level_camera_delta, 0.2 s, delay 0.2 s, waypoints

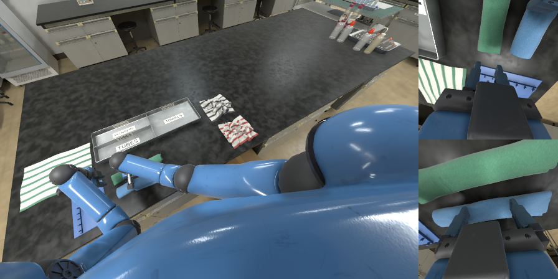R -376 773 226, 0 100 0, 89 0 46, 93. L -555 728 188, -9 99 15, 49 17 -85, 34. Base. Head -21 59. Camera 1590, 0 86 52, 100 0 0

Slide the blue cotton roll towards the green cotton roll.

R506502488500500500500 L499500501501500500500 B500500500
